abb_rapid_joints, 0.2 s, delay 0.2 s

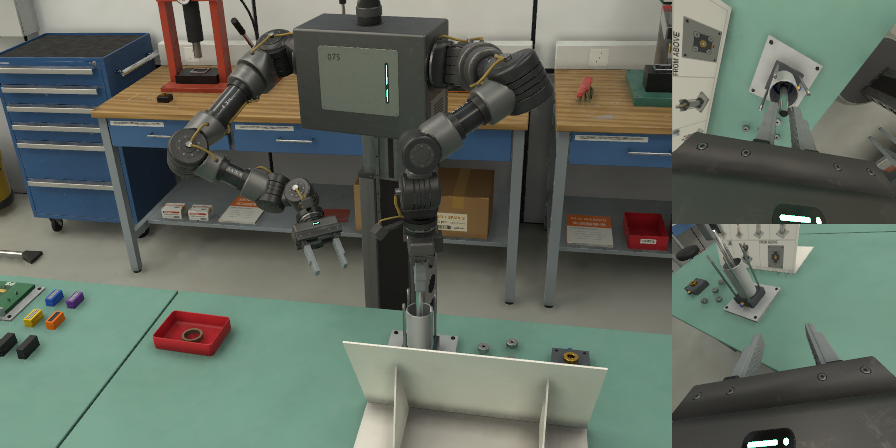R joints 66 18 -125 116 32 -55 -116, 453 53 128, 60 63 -50, 73 -69 0, 58. L joints 106 35 -126 97 -62 10 85, 545 307 193, 0 -1 -100, -91 -42 0, 19. Torso joints 802. Camera 1760 750 1018, -79 -41 -47, -43 90 -6
T_ROB_R: MoveAbsJ [65.7,17.8,-124.9,115.8,31.9,-54.7,-116.1], vmax, fine, tool0;
T_ROB_R: g_MoveTo 57.9;
T_ROB_L: MoveAbsJ [106.2,34.7,-126.2,96.9,-61.6,10.1,85.3], vmax, fine, tool0;
T_ROB_L: g_MoveTo 18.9;
Set_torso [801.6];

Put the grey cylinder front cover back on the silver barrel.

T_ROB_R: MoveAbsJ [65.8,17.7,-124.8,115.8,31.6,-54.9,-115.8], vmax, fine, tool0;
T_ROB_L: MoveAbsJ [110.8,37.6,-125.8,98.7,-65.0,12.8,71.4], vmax, fine, tool0;
T_ROB_L: g_MoveTo 58.9;
